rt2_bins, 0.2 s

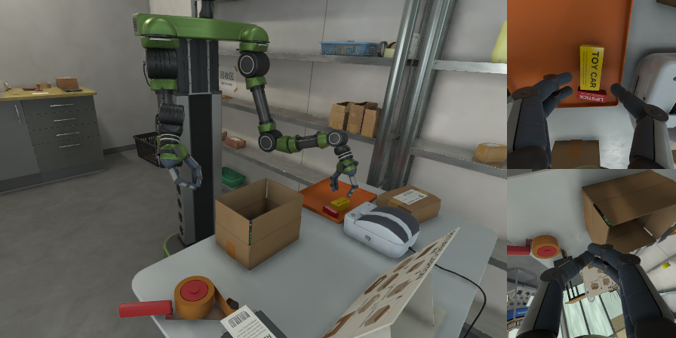R 509 -272 258, 45 38 -81, -20 92 33, 0, tips 0 -4 144, 12 3 146, -12 6 146. L 577 395 99, 0 -1 -100, 100 4 0, 55, tips 0 37 145, 12 -36 146, -12 -36 146. Base. Camera 1298 -577 666, -76 52 -39, 55 84 4

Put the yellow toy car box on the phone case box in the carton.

0 128 128 128 128 128 128 255 128 128 128 128 128 128 128 128 128 128 129 128 128 128 129 143 128 128 128 128 128 128 128 128 128 128 128 128
